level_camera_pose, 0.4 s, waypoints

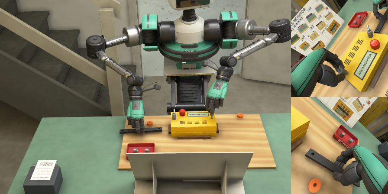R -87 1118 1531, 1 100 -1, -3 -1 -100, 17, tips 15 28 124, 24 60 125, 6 60 125, -9 40 61, -21 40 56. L 236 1028 1530, -3 100 0, 53 2 85, 8, tips 15 -34 124, 23 -58 125, 6 -57 125, -10 -44 55, -22 -42 51. Base. Camera 1151, -3 53 85, 100 6 0
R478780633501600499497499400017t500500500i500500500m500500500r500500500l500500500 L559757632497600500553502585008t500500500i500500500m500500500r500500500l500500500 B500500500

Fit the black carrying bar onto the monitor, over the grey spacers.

R478777633501600499497499400002t501518495i499493498m500492497r500500497l500501498 L559761633497600499553502585000t501485495i498509496m500506497
